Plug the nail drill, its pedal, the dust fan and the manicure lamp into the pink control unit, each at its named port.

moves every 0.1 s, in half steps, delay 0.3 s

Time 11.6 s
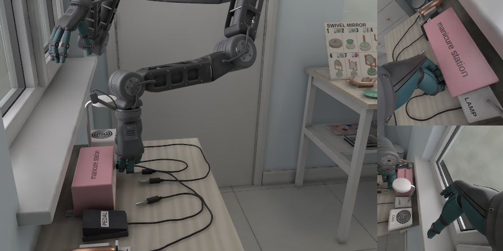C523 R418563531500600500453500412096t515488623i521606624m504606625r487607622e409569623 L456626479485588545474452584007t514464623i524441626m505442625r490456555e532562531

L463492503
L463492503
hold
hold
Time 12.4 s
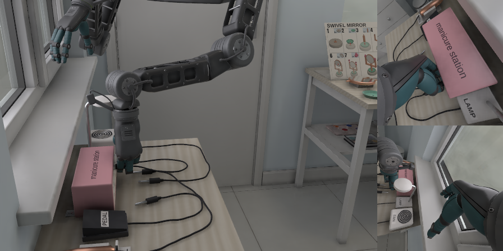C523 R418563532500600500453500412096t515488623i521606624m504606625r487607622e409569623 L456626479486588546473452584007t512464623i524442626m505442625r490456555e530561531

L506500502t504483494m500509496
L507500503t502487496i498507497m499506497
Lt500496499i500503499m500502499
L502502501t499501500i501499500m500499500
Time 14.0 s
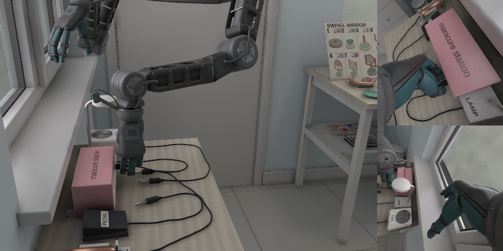C523 R417563532500600500453500412096t515488623i521606624m504606625r487607622e409569623 L458624478483587546476452584024t514472624i523434626m506434625r490459565e535563531

L566494452470504495500e564502495
L569502449465504495500e572502498
L571506448463506496500
L571506448463506496500
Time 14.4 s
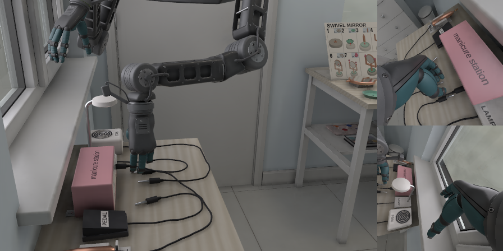C523 R417563532500600500453500412096t515488623i521606624m504606625r487607622e409569623 L468620469486593533476464590025t514473624i524434626m506433625r490460566e544563530

L570508448463506496500
L561506453467504496500
L548504465475502497500
L529502479484502498500
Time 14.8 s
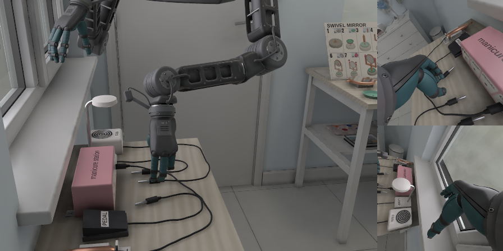C523 R417563532500600500453500412096t515488623i521606624m504606625r487607622e409569623 L483622458490599509480489597025t514473624i524434626m506433625r490460566e558563531

L513502490
hold
hold
hold
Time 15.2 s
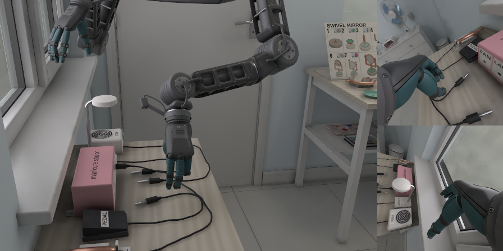C523 R417563532500600500453500412096t515488623i521606624m504606625r487607622e409569623 L490622452491600496481502598025t514473624i524434626m506433625r490460566e564563532

L489502500500492500500
L477502498500482500500
L463504496500474500500
L458504497500468500500
L462512498500470500500
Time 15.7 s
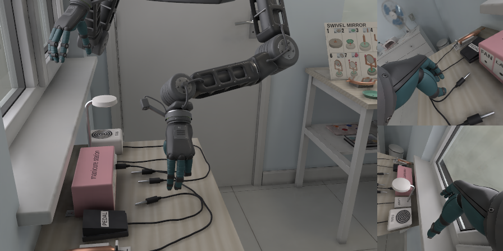C523 R417563532500600500453500412096t515488623i521606624m504606625r487607622e409569623 L489622452492600496478502597025t514473624i523434626m506433625r490460566e561564532

L468520499500474500500
L481532499
L492538499500494500500e478496496
L500540500
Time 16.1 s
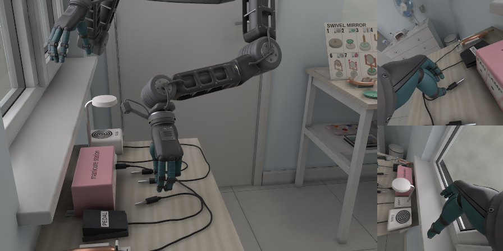C523 R417563532500600500453500412096t515488623i521606624m504606625r487607622e409569623 L481624452492600495459502591025t514473624i523434626m506433625r490460566e547564532

L502532501t501495500i500506500m500505500
L500520500
L500512500i500506499m500505500
L500506500t500497500i500507499m500505500
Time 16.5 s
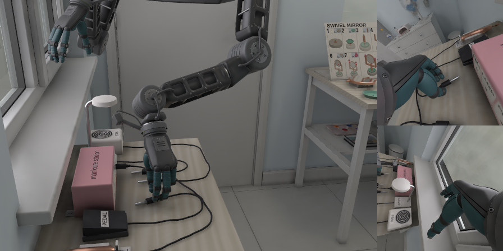C523 R417563532500600500453500412096t515488623i521606624m504606625r487607622e409569623 L480631451493600494455502589024t514473624i524434626m506433625r490460566e543564531

L499506504t500497501m500504501
Lt500501500i500499500m500504500
Li500498500m500504500
L500508504m500505500
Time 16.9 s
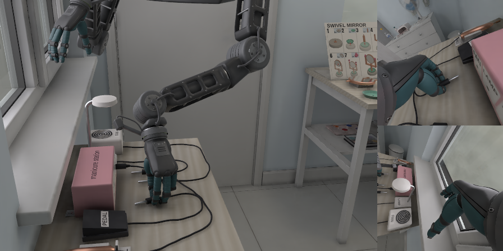C523 R417563531500600500453500412096t515488623i521606624m504606625r487607622e409569623 L480633451493600494455502589012t515468624i524442625m506440625r490460566e543564531

hold
Lt500495499i500502499m500499500
Lt501488497i499505499m500501499r500500498
Lt501482495i498508498m499504498r500500497
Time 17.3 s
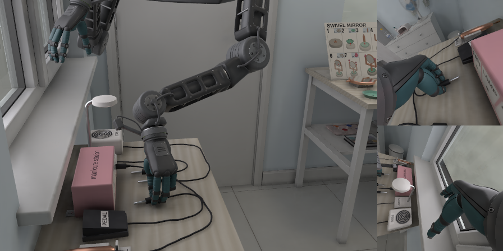C523 R417563531500600500453500412096t515488623i521606624m504606625r487607622e409569623 L480633451493600494455502589013t515470624i524440625m506445625r490460566e543564531

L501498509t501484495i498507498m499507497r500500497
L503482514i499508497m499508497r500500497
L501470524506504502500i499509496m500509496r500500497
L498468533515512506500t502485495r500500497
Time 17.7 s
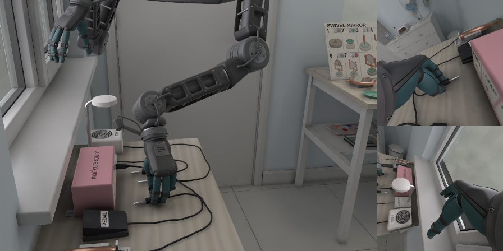C523 R417563531500600500453500412096t515488623i521606624m504606625r487607622e409569623 L480633451493600494455502589008t515466624i523442625m506443625r490460563e543564531

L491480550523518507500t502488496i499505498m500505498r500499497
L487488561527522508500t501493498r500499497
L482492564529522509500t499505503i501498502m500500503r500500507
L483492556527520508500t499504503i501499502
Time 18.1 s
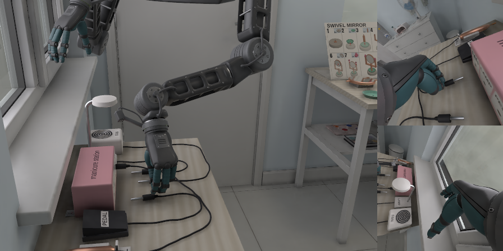C523 R417563531500600500453500412096t515488623i521606624m504606625r487607622e409569623 L479628457490600501459495591000t516457621i523448623m506450622r490460560e548565533

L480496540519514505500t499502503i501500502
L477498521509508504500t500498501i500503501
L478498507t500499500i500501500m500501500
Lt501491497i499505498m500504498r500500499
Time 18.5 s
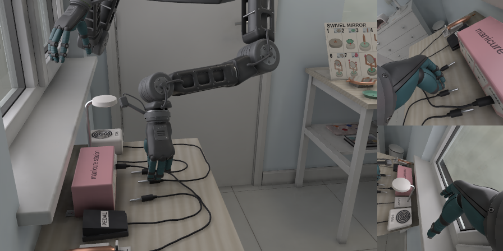C523 R417563532500600500453500412096t515488623i521606624m504606625r487607622e409569623 L476626469486597520473477593000t515460624i524446625m506449625r490460565e551566536

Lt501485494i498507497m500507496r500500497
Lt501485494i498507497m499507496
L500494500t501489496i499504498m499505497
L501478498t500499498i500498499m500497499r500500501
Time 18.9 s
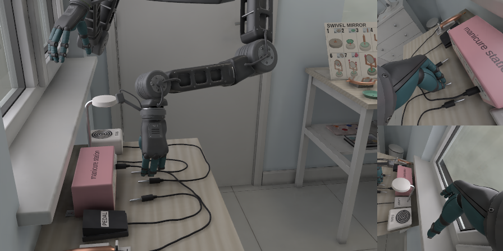C523 R417563532500600500453500412096t515488623i521606624m504606625r487607622e409569623 L472626471486596523475474593000t516458624i524448625m506450625r490460566e550566535

L506468490496500499500t500511501i500489501m501488501r500500502
L517470472486500497500t500516501i501486501m501484501r500500503
L528484455476500495500i500488501m500487501
L535500443470500495500t500508500i500494500r500500501
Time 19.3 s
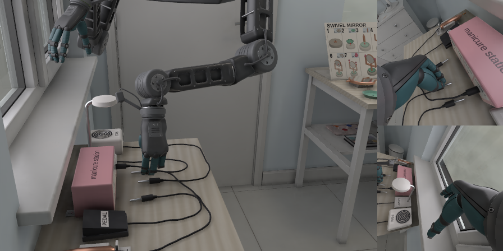C523 R417563532500600500453500412096t515488623i521606624m504606625r487607622e409569623 L473623471486596523475474593000t516457623i524447624m506448624r490460564e550566535

L538508442468500494500
L530510449474500494500
L522508466482500495500
L509504482490500498500
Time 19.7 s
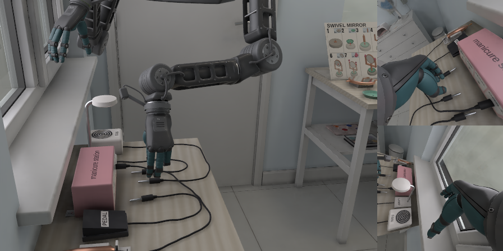C523 R417563532500600500453500412096t515488623i521606624m504606625r487607622e409569623 L478621461489599507475491596023t515472624i524434625m506434625r490460566e554565534

hold
L500500500
hold
hold
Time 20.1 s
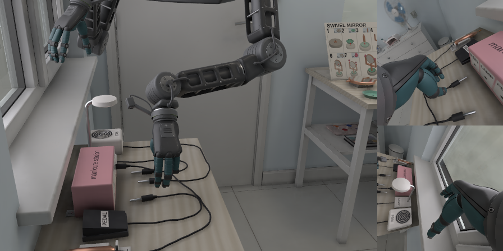C523 R417563532500600500453500412096t515488623i521606624m504606625r487607622e409569623 L482622454491600496475502597024t516473624i524433625m506433625r490460566e556565533

L491510496500498500500
L481524495500496500500
L472534494500494500500
L476538495
L484538496500498500500
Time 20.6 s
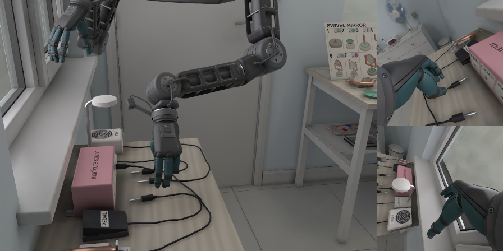C523 R417563532500600500453500412096t515488623i521606624m504606625r487607622e409569623 L481623454492600495474502597024t516473624i524433625m506433625r490460566e553565533

L493536497t499497501i500504500m500504500
L496524499t499496501i500505500m500505500
L498514499t500495500i500505500m500505500
Lt500494500i500505500m500505500
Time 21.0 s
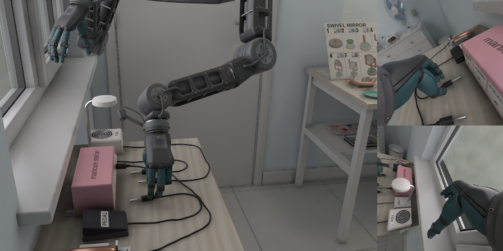C523 R417563532500600500453500412096t515488623i521606624m504606625r487607622e409569623 L477631453492600496472502596024t515473624i524433625m506434625r490460566e547565533

L501506503t501494500i500505500m500505500
Lt500494500i500506500m500505500
Lt500499499i500501500m500505500
Lt501492498i499503499m500502499r500500499
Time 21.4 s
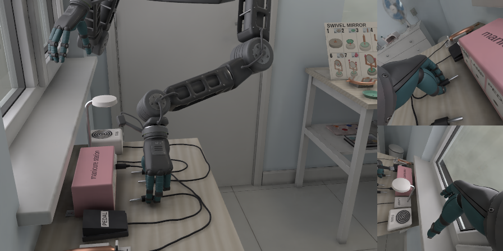C523 R417563531500600500453500412096t515488623i521606624m504606625r487607622e409569623 L477633452492600495472502596013t515468625i524440626m506440625r490460566e546565533

Lt502485495i498506497m500504497r500500497
Lt502479493i498509497m499506497
Lm499507497r500500497
Li499510497r500500497
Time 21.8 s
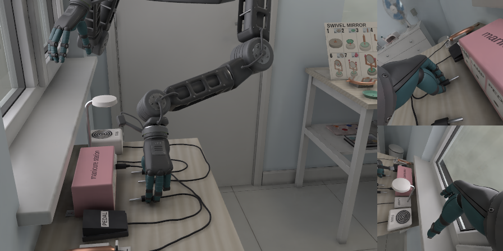C523 R417563531500600500453500412096t515488623i521606624m504606625r487607622e409569623 L477633452492600495472502596010t514467625i524441626m506443625r490460566e546565533

L505500504t503482494
L506482511i498510496r500500497e518500498
L506468524508500501500
L501466543522502504500r500499497
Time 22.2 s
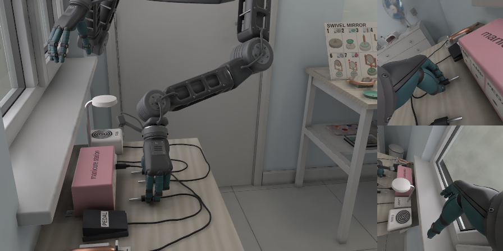C523 R417563531500600500453500412096t515488623i521606624m504606625r487607622e409569623 L477633453491600495472502596008t514465624i524442626m506443625r490459562e546565533

L498476561534502507500
L492486572536504507500
L489492562532504506500r500499498
L479496537520502503500
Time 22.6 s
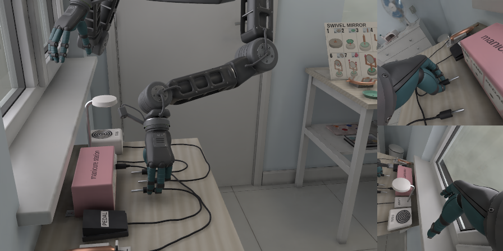C523 R417563531500600500453500412096t515488623i521606624m504606625r487607622e409569623 L477628459490599505472493596008t514465624i524442626m506443625r490459558e551566534

L478496513
L484498502
hold
hold
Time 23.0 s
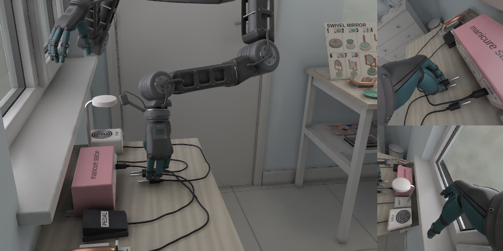C523 R417563532500600500453500412096t515488623i521606624m504606625r487607622e409569623 L474626470486597522474475593008t514465624i524442626m506443625r490458556e549567536

hold
L488500498
L480498497499502502500
L472498496
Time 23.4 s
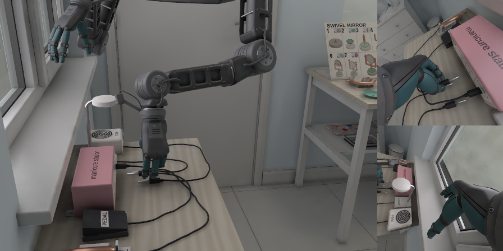C523 R417563532500600500453500412096t515488623i521606624m504606625r487607622e409569623 L473626470487597522474475593008t514465624i524442626m506443625r490458556e549567536

L472500494
L472500494
L474500494
L475500497
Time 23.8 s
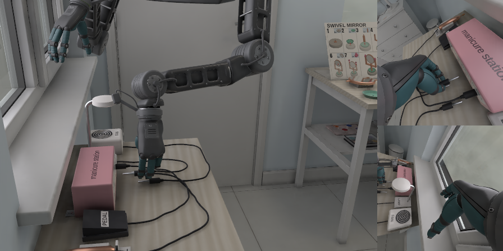C523 R417563532500600500453500412096t515488623i521606624m504606625r487607622e409569623 L469626470486596522475475594008t514465624i524442626m506443625r490458556e545566535

L477498498
L477498500
L479498498
L484498498
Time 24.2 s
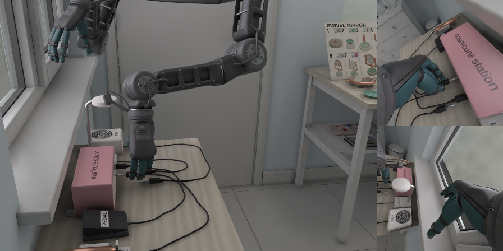C523 R417563532500600500453500412096t515488623i521606624m504606625r487607622e409569623 L464626469486596522475475594008t514465624i524442626m506443625r490458556e540565534

hold
hold
hold
L487498501t504476491i498513495m500510495r500499500
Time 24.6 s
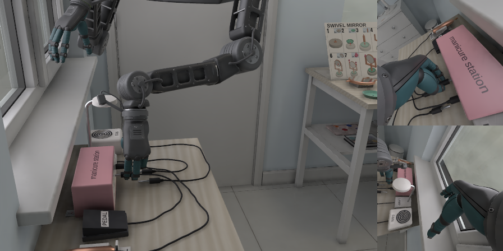C523 R417563532500600500453500412096t515488623i521606624m504606625r487607622e409569623 L461626468486597522475475593008t514465624i524442626m505443625r490458556e537564533

L478496502t505475490i498514495m500511495
L471494502i497514494
L467492502m500511494
L462492505
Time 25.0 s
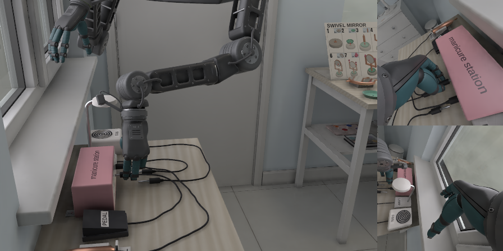C523 R417563532500600500453500412096t515488623i521606624m504606625r487607622e409569623 L461626468487597522475475593007t513464624i524442626m506443625r490457556e536564533

L462494505
L464492503
L464490503500502504500
L463490503t505475490i498514495
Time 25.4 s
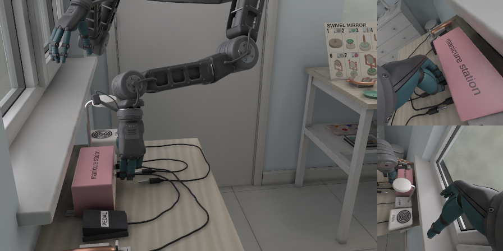C523 R418563531500600500453500412096t515488623i521606624m504606625r487607622e409569623 L458626468487597522474475593007t514463624i523441626m506442625r490457556e533563533

L461492502
L461492502
L461490502
hold
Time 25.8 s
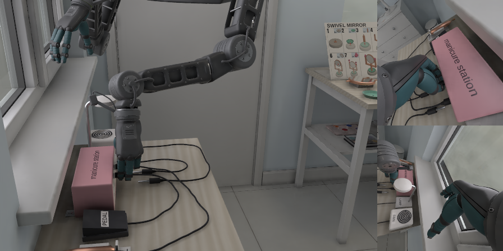C523 R418563532500600500453500412096t515488623i521606624m504606625r487607622e409569623 L458626468488597523474475593007t512463624i523441626m506441625r490457556e531562532

hold
L471492502t505477491i499513496m500511496e502498494
L482496502t505479492i499512496m500510496
L493498502t505480492i499511496
L504500501t504481493m500509496
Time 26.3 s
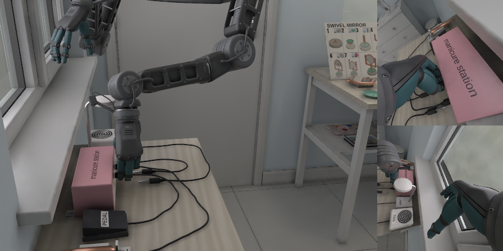C523 R418564532500600500453501412096t515488623i521606624m504606625r487607622e409569623 L458626468488597523474475593007t512464624i523441626m506442625r490457556e532562532

L506500500
L506500500t502486495i498508497m499506497
L504500501t500495498i499503499m499502499
L502500501t499501500i500499500m500499500
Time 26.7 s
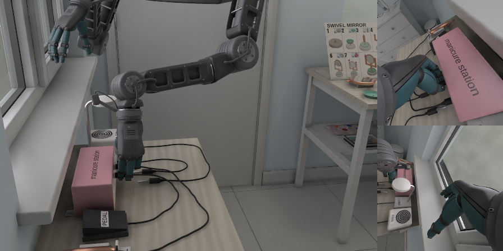C523 R417563532500600500453500412096t515488623i521606624m504606625r487607622e409569623 L458626468486596522475475594008t514464624i524441626m507442625r490457556e535563532

Lt499503500i500497500m500497500
L503498499t499505500i500495500m500495500
Lt500506500i500495500m500494500r500502504
Lt501504500i500497500m500496500r500501505
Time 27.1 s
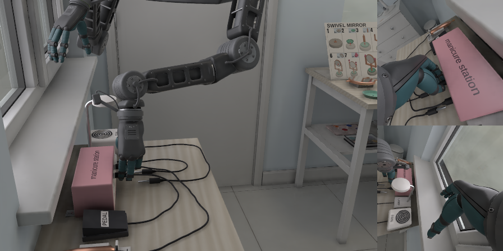C523 R417563532500600500453500412096t515488623i521606624m504606625r487607622e409569623 L459626468486596523475475594012t514466624i524439626m506440625r490457556e536563532

Li500500499r500501505
Lt501500500r500501505
Lr500501505
L504490500t501502500i500498500m500499500r500501504
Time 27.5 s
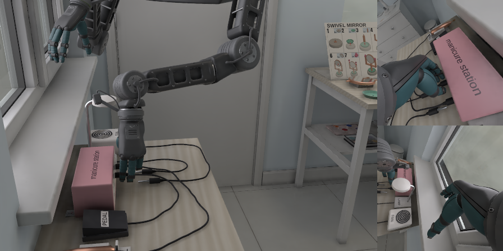C523 R417563532500600500453500412096t515488623i521606624m504606625r487607622e409569623 L459625468486596523475475594021t514471624i524435626m506435625r490458561e536563532

L514474497e521498491
L535468498494502500500m500499500e546502492
L559474508484506496500e575510505
L581492523476508495500e602518524
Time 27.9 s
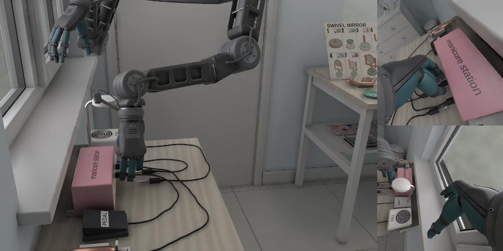C523 R417563532500600500453500412096t515488623i521606624m504606625r487607622e409569623 L460623468486596522475475594024t515473624i524434625m506434625r490460566e538563532

L594506534470512495500
L590512535469512497500
L571512527475510497500
L543508517484506498500
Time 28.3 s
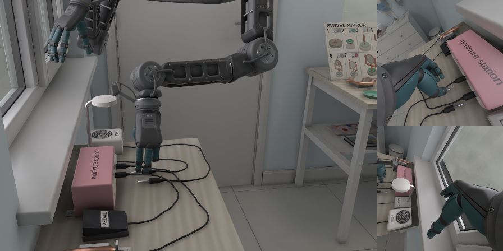C523 R417563532500600500453500412096t515488623i521606624m504606625r487607622e409569623 L474621471489599508480490597025t515473624i524434625m506434625r490460566e556566535

L519504507
hold
hold
hold
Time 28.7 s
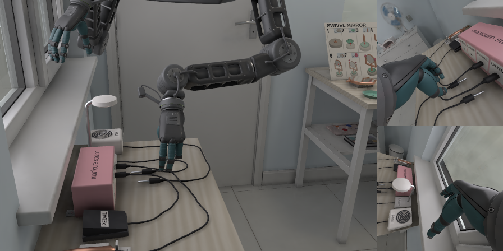C523 R417563532500600500453500412096t515488623i521606624m504606625r487607622e409569623 L485622474491600496485503599025t515473624i524433625m506434625r490460566e569566540

L480500501499500508500t500494500i500504500m500505500
L460500504497500518500
L440502507497500531500i500504500
L431504508495502535500t500497499i500501500
L435510507496502533500t500492498i499504499m500503499r500500498e480508512
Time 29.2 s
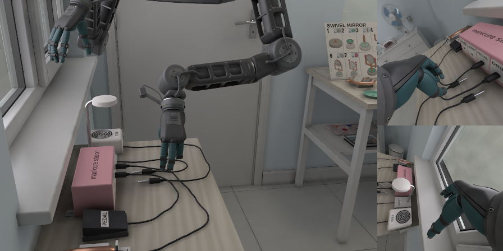C523 R417563532500600500453500412096t515488623i521606624m504606625r487607622e409569623 L483622474488599496485502599020t515470624i524435625m506436625r490460566e567567541

L451520505497502525500t500498500i499501500m500501500r500500499
L473530503499500515500t500494498i499503499m500503499r500500498
L492536499t501493498i500503499m500504499r500500498
L499526491t500498499i500500499m500500499r500500499
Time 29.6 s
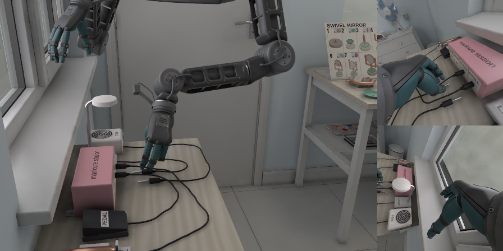C523 R417563532500600500453500412096t515488623i521606624m504606625r487607622e409569623 L469624476467594494485502599009t515464623i523439625m506440625r490460565e564569543

L503514480t499511502i501492501m500492501r500500501
L505510476t499519503i501487502m500486502r500500503
L508514479i501487502m500488502
L516516487500500494500i500486502m500491501
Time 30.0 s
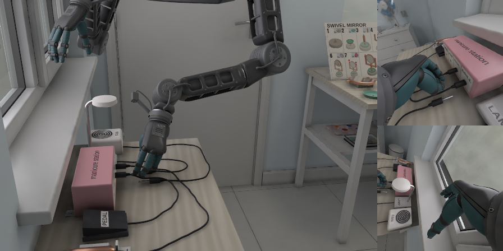C523 R417563532500600500453500412096t515488623i521606624m504606625r487607622e409569623 L467629475463593493485501599003t516460622i523441624m506442624r490460563e562569544

L524516492501500487500t500504500i500485502m500495500
L535512498503500475500i500487501m500499500
L544506504504500467500m500502499
L547504507505498464500m500502500
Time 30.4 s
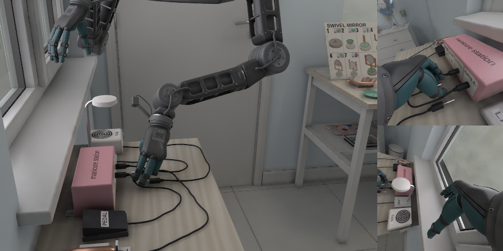C523 R417563532500600500453500412096t515488623i521606624m504606625r487607622e409569623 L468632472465593493486502599032t515477625i523431625m506427626r490460566e561569543

L543504506504498467500i500499500
L526502504503500480500i500501500
Lt500495499m500501500
Lt500490498i500504499m500504499r500500497
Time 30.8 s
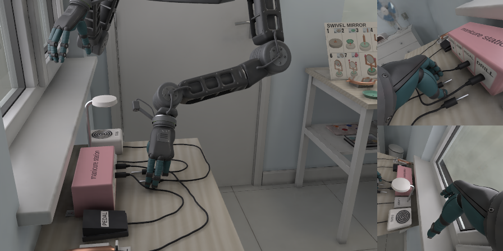C523 R417563532500600500453500412096t515488623i521606624m504606625r487607622e409569623 L477633473485599496486502599038t515478625i524422626m507429625r490460566e561568541

Lt501486497i500507499m500506498
Lt500504500i500504500m500498500r500500501
Lt499509502m500496501r500500502
Lt499510502
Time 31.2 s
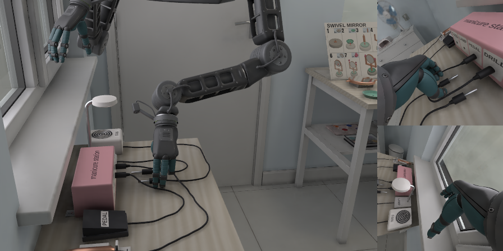C523 R417563532500600500453500412096t515488623i521606624m504606625r487607622e409569623 L480633473491600497486502599028t516471623i524426625m507431625r490460565e562568541

hold
hold
L499502502t500495500i500505500m500504500
L499504502
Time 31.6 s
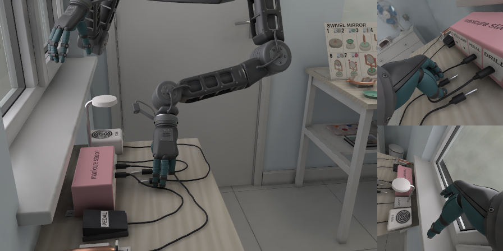C523 R417563532500600500453500412096t515488623i521606624m504606625r487607622e409569623 L480633473491600497486502599033t515477624i524428625m507429625r490460566e562568541

Lt500495500i500505500m500505500
L502506501t500495500i500505500m500504500
Lt501495500i500505500m500504500
Lt501494500i500505500m500504500
Lt501493499i500505500m500504500
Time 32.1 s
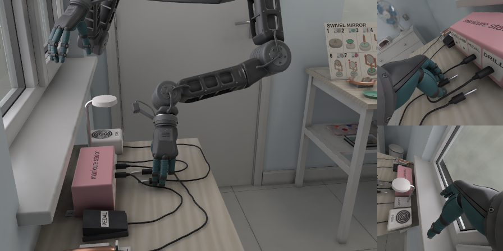C523 R417563532500600500453500412096t515488623i521606624m504606625r487607622e409569623 L480633473491600497486502599025t514474625i524434625m507433625r490460566e561568541

Lt501492499i500505500m500504500
Lt500492499i500505500m500505500
Lt500497500i500506500
Lt500500499i500501500m500504501
